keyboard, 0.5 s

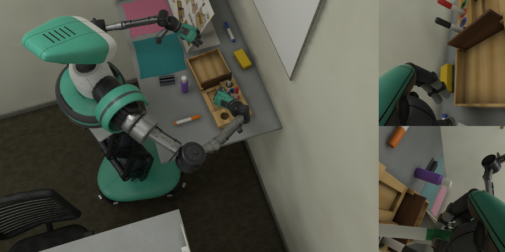R 99 1587 862, 17 52 84, -99 9 14, 2, tips 13 34 124, 20 59 126, 7 44 66, -10 41 59, -20 38 54. L -37 1610 1166, 35 89 28, -80 12 59, 27, tips 15 -26 124, 24 -68 126, 6 -67 125, -10 -40 66, -21 -39 60. Base. Camera 1761, -4 92 40, 100 4 0

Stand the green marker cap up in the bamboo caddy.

R> d59 r3 s2 i8 e18 j16 x2 L> x1
